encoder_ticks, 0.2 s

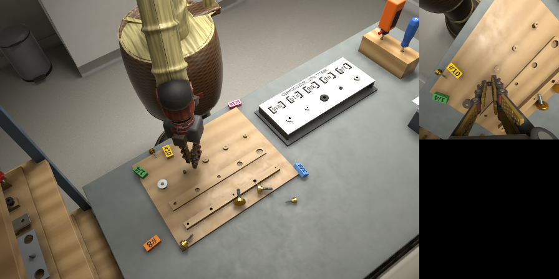R joints 17 16 28 107 0 28 25, 499 -138 63, 0 0 -100, 67 74 0, 11. Torso joints 260. Base. Camera 1026 -256 891, -55 19 -81, 45 89 -9
2236,2234,2368,3267,2049,2365,2336,11,260,0,0,2048

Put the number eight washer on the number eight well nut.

2168,2214,2372,3287,2049,2362,2362,10,260,0,0,2048
